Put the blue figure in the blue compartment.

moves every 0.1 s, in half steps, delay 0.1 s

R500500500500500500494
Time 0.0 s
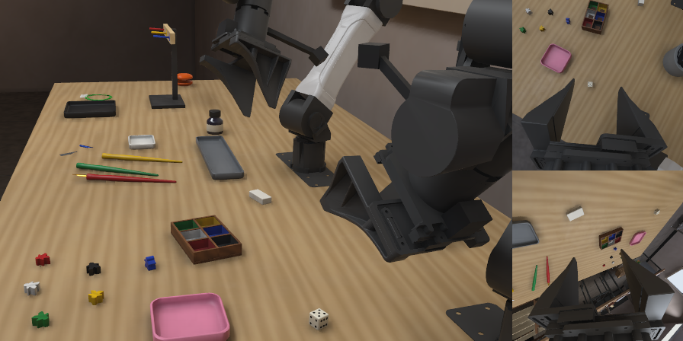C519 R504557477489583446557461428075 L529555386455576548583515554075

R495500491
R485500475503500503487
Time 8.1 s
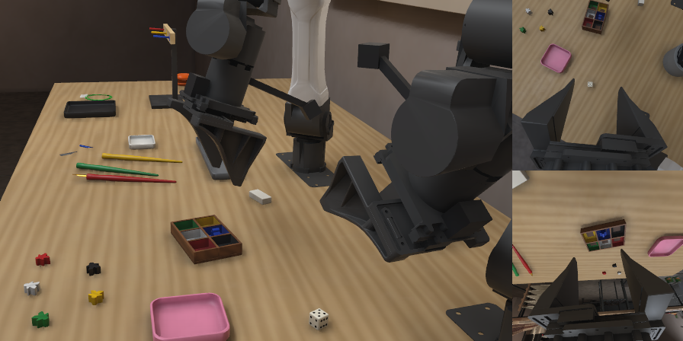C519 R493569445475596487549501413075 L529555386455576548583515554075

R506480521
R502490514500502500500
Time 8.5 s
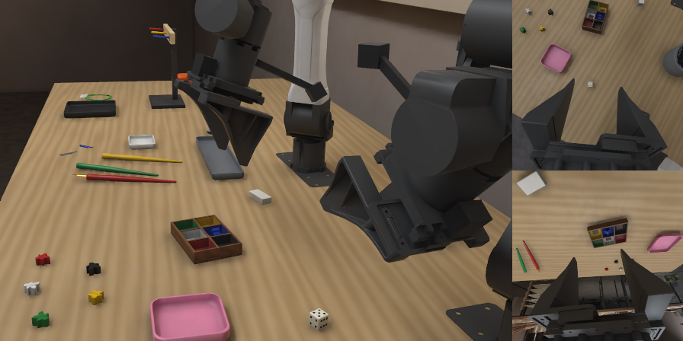C519 R494565447475596486549501413075 L529555386455576548583515554075

hold
hold
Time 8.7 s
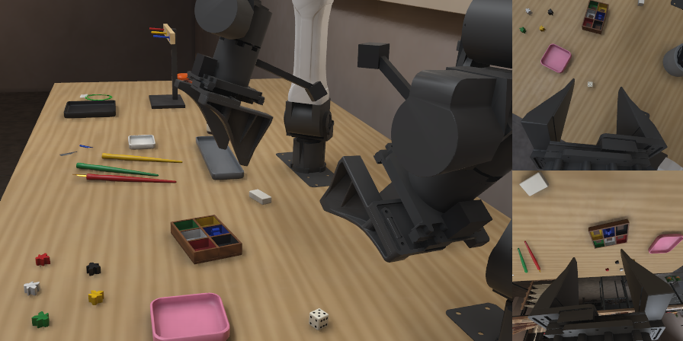C519 R494566448475596487549501413075 L529555386455576548583515554075

hold
hold
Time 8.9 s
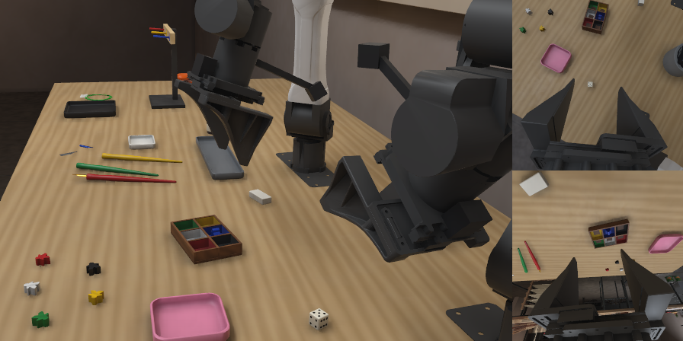C519 R494566448475596487549501413075 L529555386455576548583515554075

hold
hold
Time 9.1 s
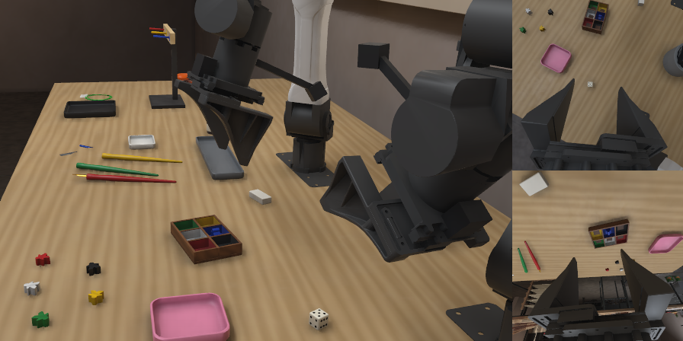C519 R494566448475596487549501413075 L529555386455576548583515554075

hold
hold
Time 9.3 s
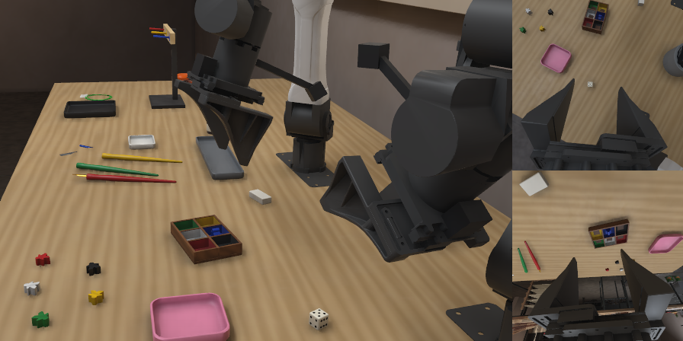C519 R494566448475596487549501413075 L529555386455576548583515554075

done
